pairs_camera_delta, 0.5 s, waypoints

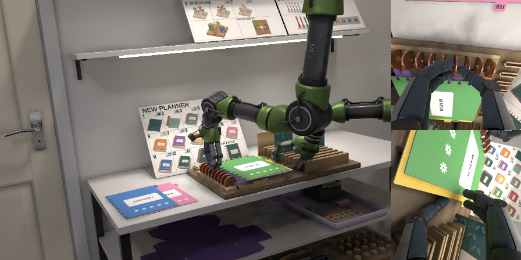R 307 115 1555, -68 50 53, -54 -84 10, 26, tips 0 -22 146, 12 21 147, -12 21 146. L 62 124 1526, 9 98 18, -39 -13 91, 8, tips 0 13 146, 12 -12 146, -12 -12 146. Base. Camera 1295, -8 -98 -21

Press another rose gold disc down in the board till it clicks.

R: position x=+0 y=+0 z=+1 rotation rx=+0.1 ry=-0.5 rz=+0.1 grip=+1 thumb thumb_x=+0 thumb_y=+0 thumb_z=+0 index index_x=+0 index_y=+0 index_z=+0 middle middle_x=+0 middle_y=+0 middle_z=+0 | L: position x=+1 y=+6 z=+1 grip=+1 thumb thumb_x=+0 thumb_y=+0 thumb_z=+0 index index_x=+0 index_y=+0 index_z=+0 middle middle_x=+0 middle_y=+0 middle_z=+0 | base forward=+0 left=+0 turn_left=+0.0
